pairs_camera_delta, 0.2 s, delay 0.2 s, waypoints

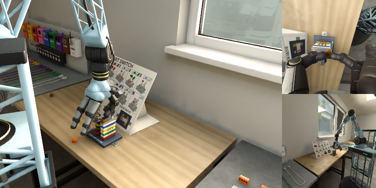R -155 99 988, -3 90 43, -66 30 -69, 13, tips 0 -21 158, 30 115 165, 0 15 160, -30 116 164. Camera 636, 3 -90 -43

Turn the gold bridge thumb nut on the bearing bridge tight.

position x=-1 y=+0 z=+0 rotation rx=-1.6 ry=+45.8 rz=+21.7 grip=-13 thumb thumb_x=+0 thumb_y=+7 thumb_z=-3 index index_x=+0 index_y=-10 index_z=+7 middle middle_x=+0 middle_y=-10 middle_z=-5 ring ring_x=+0 ring_y=-11 ring_z=+7
